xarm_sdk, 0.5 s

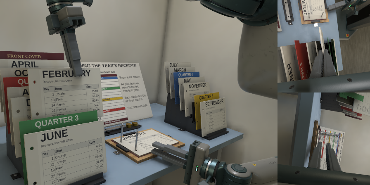R 379 88 38, 93 37 2, -2 0 100, 14. L 469 341 280, -21 -20 -96, -96 -14 24, 4. Base. Camera -177 580 383, 80 -57 -21, -56 -82 10
right.set_servo_cartesian([379.3, 88.3, 38.0, 88.7, 0.5, 112.0])
right.set_gripper_position(91)
left.set_servo_cartesian([468.9, 340.8, 279.8, 166.1, -9.6, -79.3])
left.set_gripper_position(24)
base.move(0.0, 0.0, 0.0)

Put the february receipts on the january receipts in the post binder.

right.set_servo_cartesian([369.4, 91.8, 120.9, 67.1, 5.4, 111.3])
left.set_servo_cartesian([492.3, 211.8, 296.2, 166.0, -9.7, -79.3])
left.set_gripper_position(0)
base.move(-0.1, 0.2, 0.0)
